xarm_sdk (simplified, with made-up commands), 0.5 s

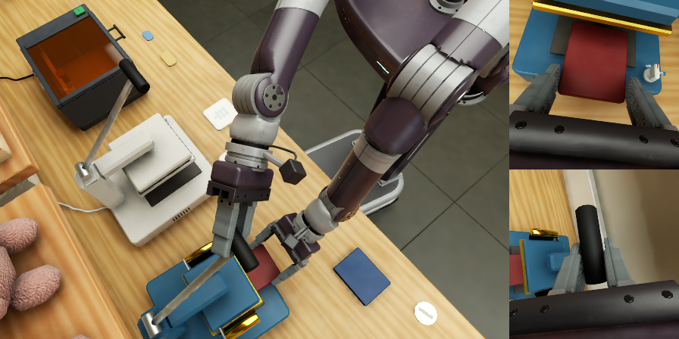R 626 326 1246, 57 68 -46, 58 7 81, 28. L 571 328 966, 75 10 -65, 13 -99 0, 84. Camera 608 450 1749, -12 -40 -91, -91 41 -6
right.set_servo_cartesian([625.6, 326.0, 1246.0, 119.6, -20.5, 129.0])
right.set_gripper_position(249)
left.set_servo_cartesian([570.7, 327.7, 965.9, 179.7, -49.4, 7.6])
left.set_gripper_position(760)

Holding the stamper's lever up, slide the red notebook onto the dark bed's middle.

right.set_servo_cartesian([625.4, 326.1, 1246.7, 119.7, -20.6, 129.1])
right.set_gripper_position(159)
left.set_servo_cartesian([634.7, 338.3, 955.1, 179.5, -49.9, 8.3])
left.set_gripper_position(678)
